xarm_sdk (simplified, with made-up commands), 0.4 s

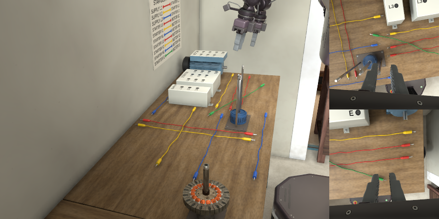R 453 -221 230, 17 0 -99, 0 -100 0, 19. L 472 191 317, 21 -3 -98, -24 -97 -2, 23. Base. Camera 280 1530 667, 34 -84 -43, -94 -35 -5
right.set_servo_cartesian([452.7, -221.5, 230.4, -179.8, -9.8, -0.2])
right.set_gripper_position(144)
left.set_servo_cartesian([472.2, 191.5, 316.7, -178.6, -12.0, -14.5])
left.set_gripper_position(175)
base.move(0.0, 0.0, 0.0)

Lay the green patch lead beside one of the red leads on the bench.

right.set_servo_cartesian([452.7, -221.7, 230.4, -179.9, -9.8, -0.2])
left.set_servo_cartesian([472.2, 191.2, 316.8, -178.7, -12.0, -14.4])
base.move(2.2, -57.3, -0.1)
